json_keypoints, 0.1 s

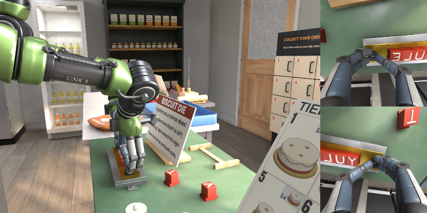R 332 -22 47, 0 0 -100, 45 -89 0, 6, tips 0 -10 142, 12 10 145, -12 16 146. L 300 150 46, 1 0 -100, 1 -100 0, 7, tips 0 11 142, 12 -12 145, -12 -15 145. Base. Camera 344 -605 328, 12 97 -21, 99 -13 -2
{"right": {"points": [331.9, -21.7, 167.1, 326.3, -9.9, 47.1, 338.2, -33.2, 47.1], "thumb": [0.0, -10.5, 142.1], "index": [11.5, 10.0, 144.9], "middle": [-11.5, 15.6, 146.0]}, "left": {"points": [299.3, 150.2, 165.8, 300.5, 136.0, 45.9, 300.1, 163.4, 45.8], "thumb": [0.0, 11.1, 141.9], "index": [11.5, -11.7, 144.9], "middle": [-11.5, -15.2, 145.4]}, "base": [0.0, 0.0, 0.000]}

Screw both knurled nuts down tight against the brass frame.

{"right": {"points": [330.3, -23.0, 162.7, 330.9, -13.1, 42.7, 330.2, -33.1, 42.7], "thumb": [0.0, 16.3, 126.2], "index": [11.5, -10.1, 133.8], "middle": [-11.5, -11.1, 133.2]}, "left": {"points": [298.4, 150.8, 162.4, 293.3, 141.3, 42.4, 302.8, 159.4, 42.3], "thumb": [0.0, -15.1, 126.8], "index": [11.5, 9.8, 134.3], "middle": [-11.5, 8.4, 133.7]}, "base": [-0.2, 0.0, 0.000]}
